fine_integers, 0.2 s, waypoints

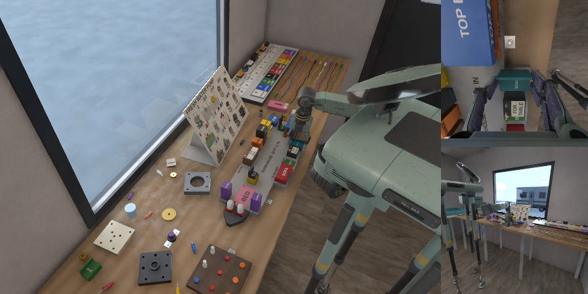R 495 -211 847, 0 0 -100, -94 -33 0, 63. Base. Camera -27 766 1814, 53 -50 -69, -69 -72 0
49459,-21063,84654,25622,-18141,-8,6313,0,0,0

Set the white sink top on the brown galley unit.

49531,-21132,87154,25628,-18146,-14,6310,5,-22,-1
